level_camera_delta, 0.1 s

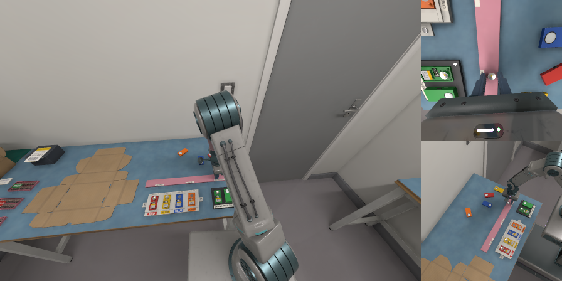R 31 708 467, -1 100 0, -18 0 98, 26. Base. Camera 734, 0 68 73, 100 0 0

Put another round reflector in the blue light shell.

R500500500500500500489 B500500500
